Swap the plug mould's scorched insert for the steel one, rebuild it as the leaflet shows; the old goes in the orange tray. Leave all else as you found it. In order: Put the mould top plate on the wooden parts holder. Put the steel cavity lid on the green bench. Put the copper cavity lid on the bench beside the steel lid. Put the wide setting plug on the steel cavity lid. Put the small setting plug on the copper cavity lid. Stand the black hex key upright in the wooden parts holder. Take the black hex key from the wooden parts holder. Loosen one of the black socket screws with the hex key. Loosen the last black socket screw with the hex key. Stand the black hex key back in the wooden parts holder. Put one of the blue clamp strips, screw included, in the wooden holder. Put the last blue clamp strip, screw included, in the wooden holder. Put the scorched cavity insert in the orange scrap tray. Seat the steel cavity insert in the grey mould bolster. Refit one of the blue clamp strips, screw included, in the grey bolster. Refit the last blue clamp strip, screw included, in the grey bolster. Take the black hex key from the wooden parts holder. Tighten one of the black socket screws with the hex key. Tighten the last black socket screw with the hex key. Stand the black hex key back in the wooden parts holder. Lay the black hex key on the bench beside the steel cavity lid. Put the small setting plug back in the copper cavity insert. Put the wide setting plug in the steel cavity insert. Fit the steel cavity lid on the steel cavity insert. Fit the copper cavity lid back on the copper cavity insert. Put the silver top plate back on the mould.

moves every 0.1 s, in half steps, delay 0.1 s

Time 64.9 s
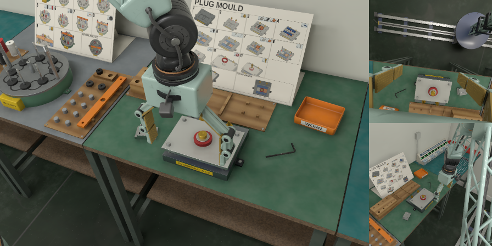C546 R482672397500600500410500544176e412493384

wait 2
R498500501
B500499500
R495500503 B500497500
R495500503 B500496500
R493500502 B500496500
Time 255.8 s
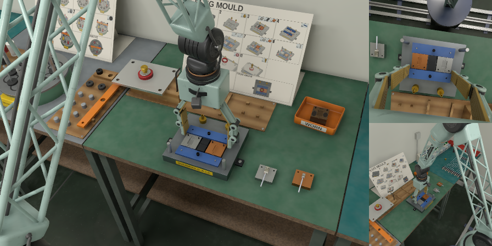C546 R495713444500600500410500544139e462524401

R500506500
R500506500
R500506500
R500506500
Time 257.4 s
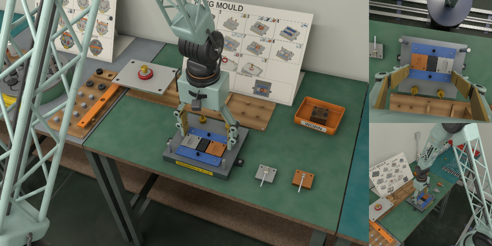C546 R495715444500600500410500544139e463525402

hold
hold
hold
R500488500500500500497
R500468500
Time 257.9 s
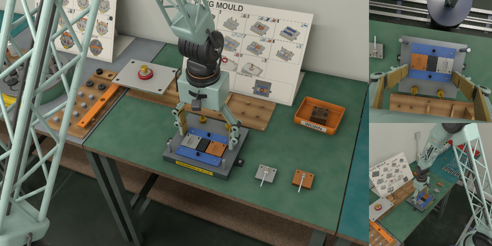C546 R495715444500600500410500544149e463525402

R500438500500500500480
R500410500498500501500
R496394507498500501476
R493394519498500501500
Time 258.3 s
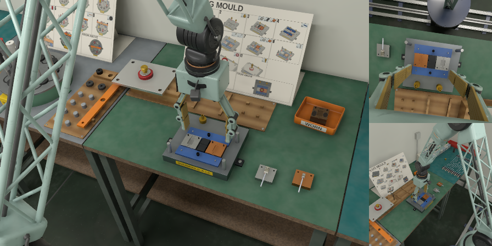C546 R495703444500600500410500544129e457519395

R485408541496500501475
R475426568495500503500
R465448590495500503475
R462470600
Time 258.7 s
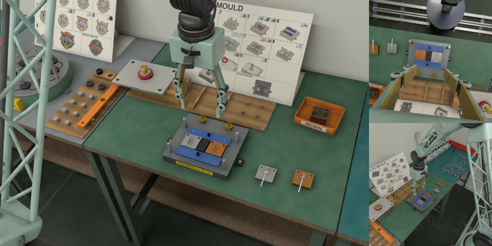C546 R492684452500600498410501544096e447512389

R459486605499500502475
R460496607499500504500
R458500609499500504475
R460502607
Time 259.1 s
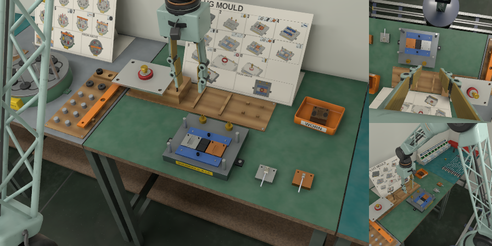C546 R484679473499600495410501544062e443516399

R459508605501500502476
R460518601
R467540582501500502484
R479564554
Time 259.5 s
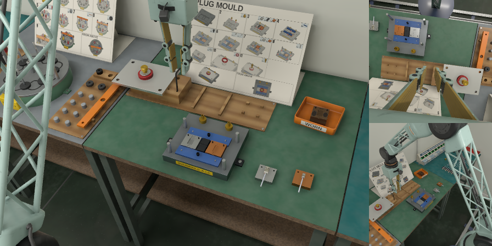C546 R476680494498600493410501544029e441524413

R491576526
R497566510
R499542502
hold
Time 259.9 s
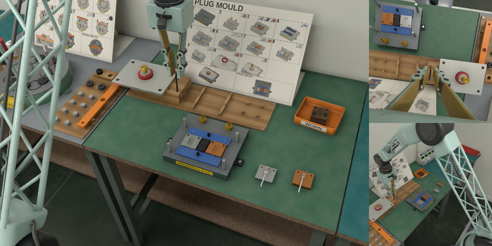C546 R473693501497600493410501544020e442532424

R501506498
hold
hold
R500500500
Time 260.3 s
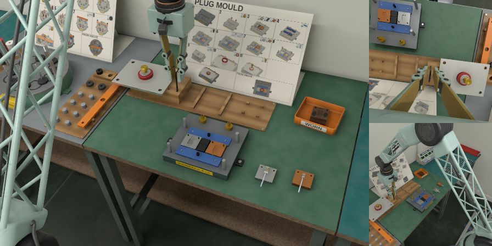C546 R473696501497600494410500544020e443533424

R500498500500500500480
R500500500
hold
hold
hold
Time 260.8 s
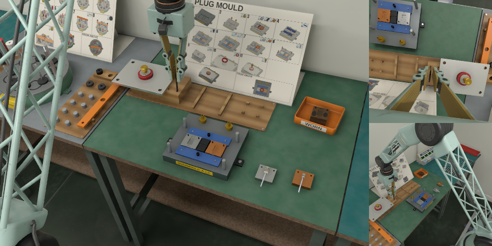C546 R473696501497600494410500544009e443533424

hold
hold
hold
R500476500500496500500
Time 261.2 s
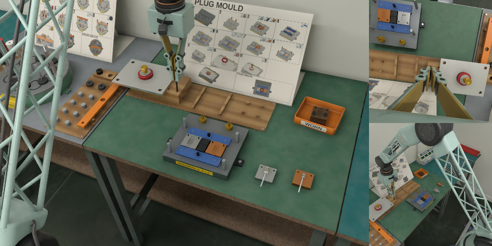C546 R473696501497600494410500544004e443533424

R501454496500490500500
R508448477502468501500
R518464457501444502500
R524476442501430504500
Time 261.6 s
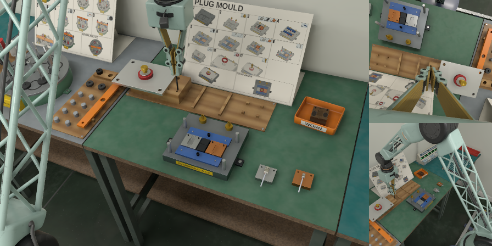C546 R474688499498600495405499530004e441529420

R526484437503426505500
R526490435501426502500
R527492433502426501500
R526490435502426501500
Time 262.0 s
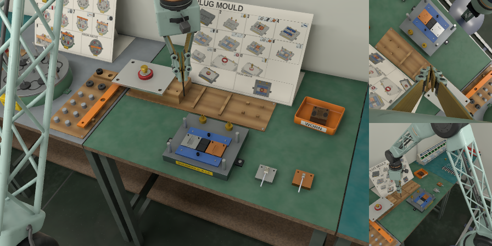C546 R479685485497600497403497477004e443522410

R527490433500426500500
R528490435500426500500
R528490435500426500500
R526490435500426500500
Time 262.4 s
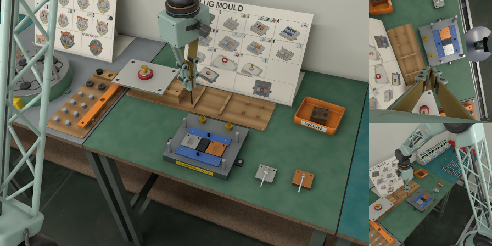C546 R485683472499600498428498431004e444517400

R527490433500426500500
R527490433500426500500
R526490435500426500500
R526496435501426498500
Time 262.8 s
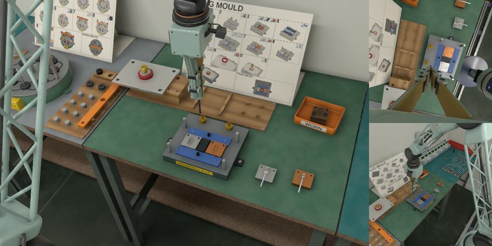C546 R491681458499600500473499404004e446512391

R525502438501430498500
R518514455499446498500
R509520475498464499500
R504518493496482499500
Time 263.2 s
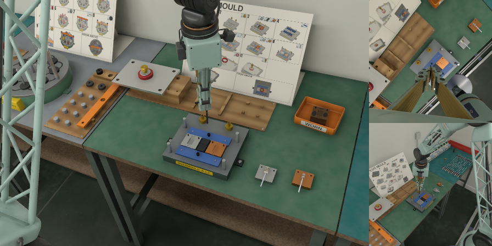C546 R495682447499600501517501401004e447510383

hold
hold
hold
hold
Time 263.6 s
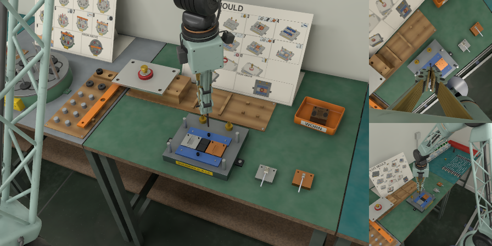C546 R495684447500600499522499402004e448511385

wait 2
R501514498502472501500
R501530498502442501500
R501540498502428501500
R501536498501432498500
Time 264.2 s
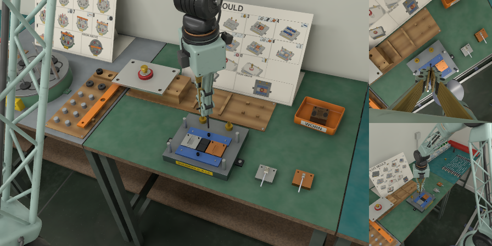C546 R495686447500600500540500408004e449511386

R501524496501456498500
R501514498
R500508500500502500500
R498508501500510500500
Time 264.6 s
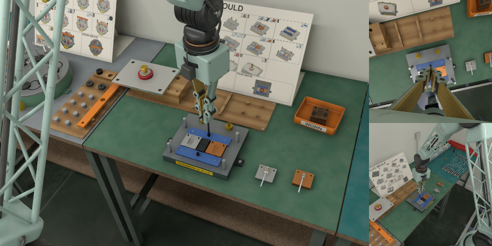C546 R496692446500600500568500426004e452514389

R499506502500514500500
R499504502500514500500
hold
hold
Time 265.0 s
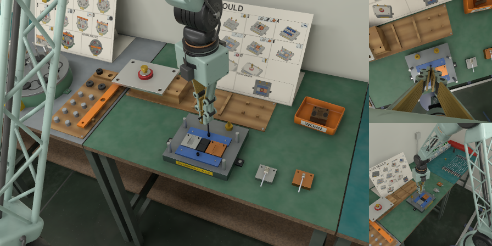C546 R495693446500600500561500421004e452514390

hold
R500504500502534501500
R499502502502570501500
R499502504500588500500
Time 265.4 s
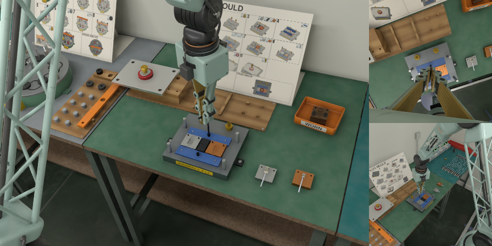C546 R495693446500600500554500416004e452514390

R499502504500588500500
R499502504500586500500
R501502504502586501500
R501502504500586500500
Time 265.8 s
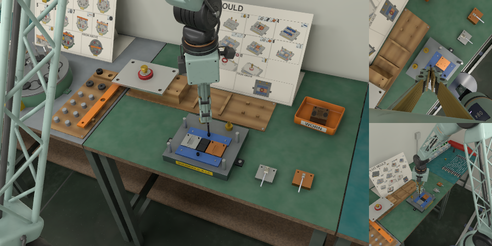C546 R495693447500600500495500400004e452514390

R503502505499586502500
R501502502502586501500
R504502501502586501500
R502502501502586499500
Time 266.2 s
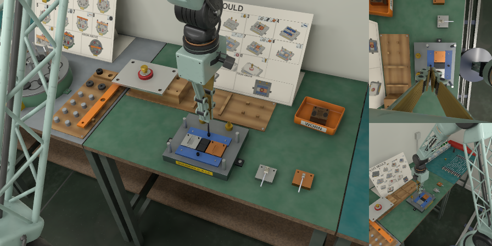C546 R495693448500600499438499421004e452515391

R503502503500586500500
R503502503500586500500
R504502501500586500500
R504502501500586500500
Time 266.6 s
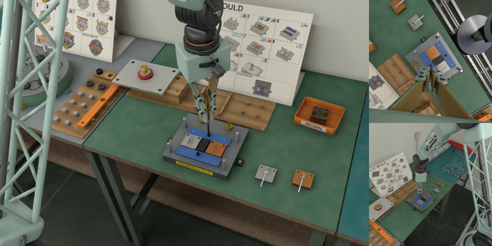C546 R496693448500600500404500472004e453515391

R502502499500586500500
R504502499500586500500
R502502499500586500500
R502502499500586500500
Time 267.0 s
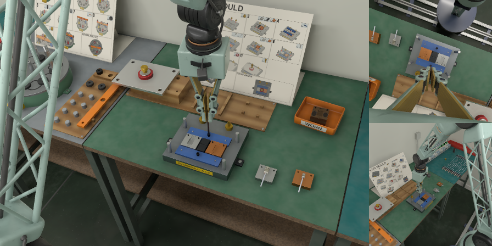C546 R497693448500600500406500533004e453515391

R502502499500586500500
R503502497500586500500
R501502496500584500500
R501502496500586500500
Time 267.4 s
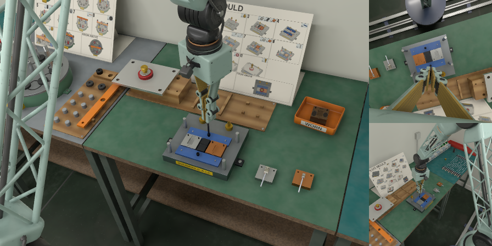C546 R497693448500600500442500582004e453515391

R501502496500586500500
R501502496500586500500
R501502498499586502500
R499502498500586500500
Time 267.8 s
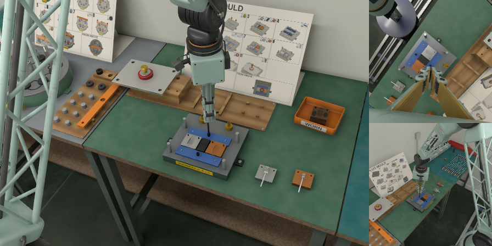C546 R498693447500600500500500600004e454515390

R497502497500584500500
R497502497500586500500
R499502498499586502500
R499502498499586502500
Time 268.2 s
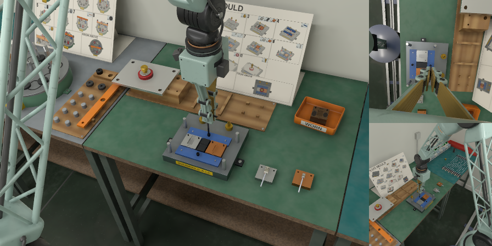C546 R497693446501600500558499581004e453514390

R498502499499584502500
R496502499500586500500
R496502499500586500500
R496502499500586500500
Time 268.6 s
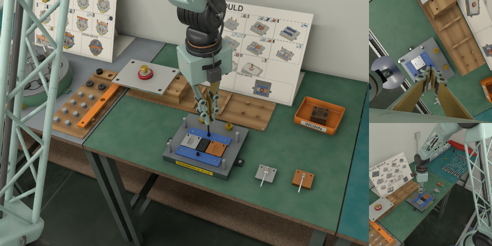C546 R497693446500600500594500533004e453514390

R496502501499586502500
R498502501499586502500
R498502501500576500500
R498502501500544500500
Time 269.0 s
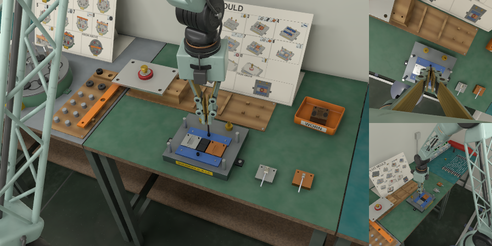C546 R496693446500600500596500472004e453514390

hold
hold
R500496500502492501500
R500490500500482500500
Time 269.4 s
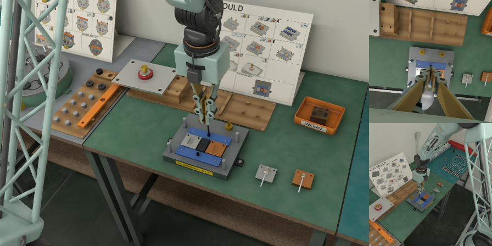C546 R496693446500600500588500453004e452514390

R502488501500456500500
R504494501500432500500
R504498499500418500500
R504500499500416500500
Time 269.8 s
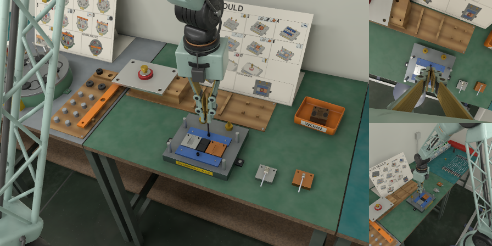C546 R496691446500600500598500480004e452513388

R504500501500418500500
R504500501500418500500
R502500501500416500500
R502500501500414500500
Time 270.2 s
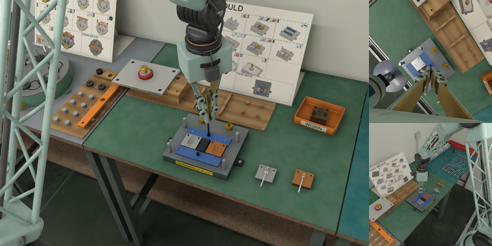C546 R497691446500600500592500539004e452514388

R503500503500414500500
R503500503498414499500
R501500502500414500500
R501500502500412500500
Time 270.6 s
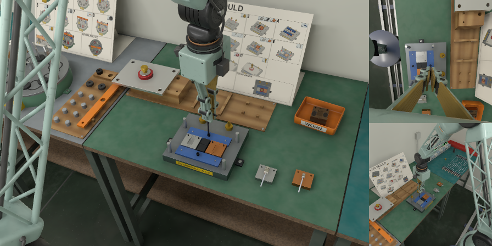C546 R498691446500600500552500585004e453514389

R501500504500414500500
R501500504500414500500
R499500504500414500500
R499500504502414501500
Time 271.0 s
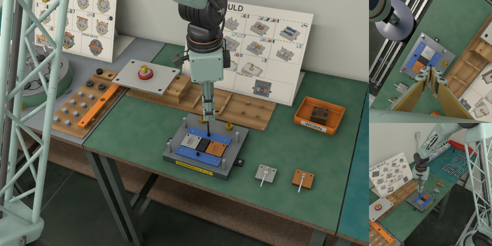C546 R498691447500600500493500600004e453514389

R499500504500414500500
R499500502500414500500
R497500503500412500500
R497500503500412500500
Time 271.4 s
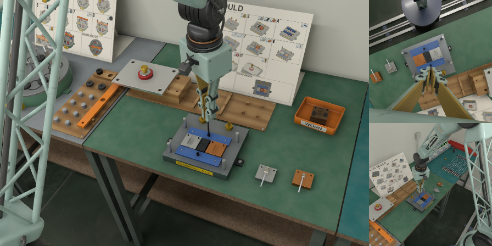C546 R497691448500600500436500577004e453514390

R495500503500414500500
R496498501500414500500
R496500501502414501500
R498500499502414501500
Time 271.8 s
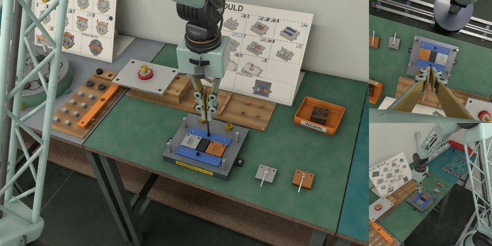C546 R497691448500600500403500525004e452514390

R498500499500414500500
R496500499500412500500
R496500499500412500500
R497500497500414500500
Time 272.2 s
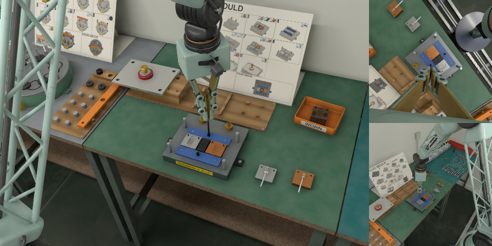C546 R496691448500600500407500464004e452514390

R497500497500414500500
R497500497500414500500
R499500498500414500500
R499500496500414500500
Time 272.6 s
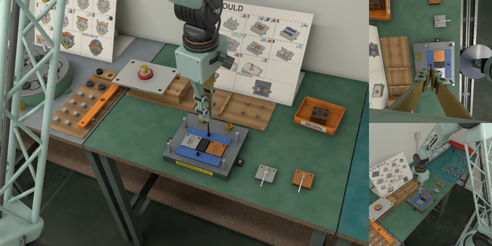C546 R495691448500600500446500416004e452514390

R499502496500416500500
R499504496500424500500
R501508498500454500500
R500512500
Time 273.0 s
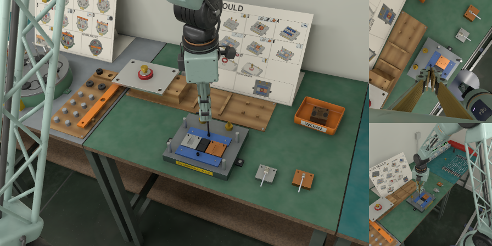C546 R495692447500600500502500400004e452514389

R500508500500498500500
hold
R500502500
hold
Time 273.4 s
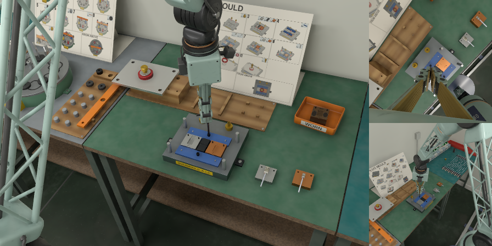C546 R495693447500600500510500400004e452514390

R499502502500508500500
R501502502500536500500
R501502504500568500500
R501502504500584500500
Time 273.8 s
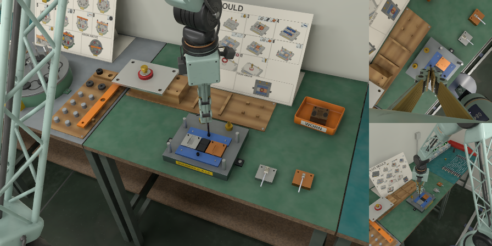C546 R495693447500600500500500400004e452514390

R501502504500586500500
R501502502500586500500
R503502503502584501500
R504502501502586501500
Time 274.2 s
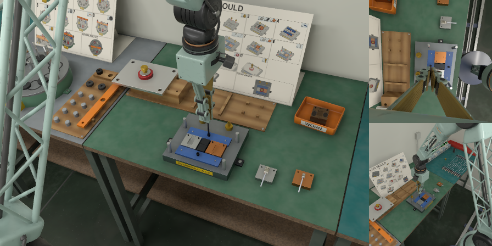C546 R495693448500600499443500418004e452515391

R504502501500586500500
R504502501500586500500
R502502501499586498500
R502502501501586498500
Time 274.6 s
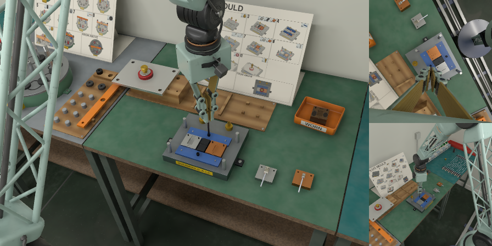C546 R496693448499600500406499465004e453515391

R504502501500584500500
R504502499499584502500
R504502499500584500500
R503502497501586498500
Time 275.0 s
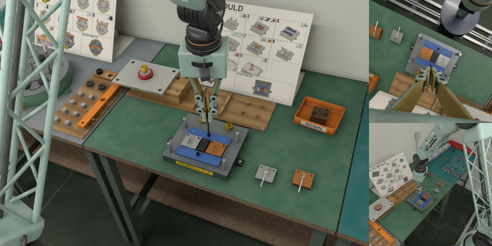C546 R497693448499600500403499525004e453515391

R503502497501586498500
R502502499500584500500
R502502499500584500500
R501502496500584500500
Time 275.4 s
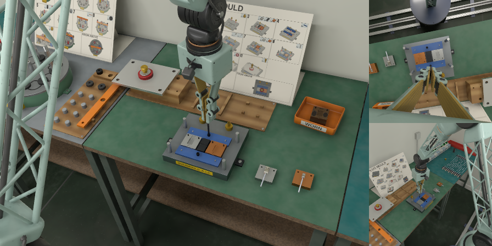C546 R497693448500600500435500576004e453515391

R501502496500586500500
R501502496500584500500
R501502498498584499500
R499502496498584499500
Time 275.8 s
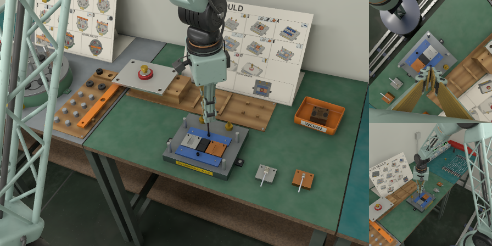C546 R498693447500600500490500599004e454515390

R499502496500584500500
R499502496500586500500
R499502498499586502500
R499502498498584501500
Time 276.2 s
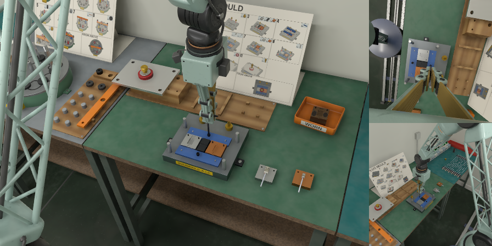C546 R497693446500600501548499587004e453514390

R499502498500584500500
R497502497500584500500
R496502499500584500500
R496502501498584501500
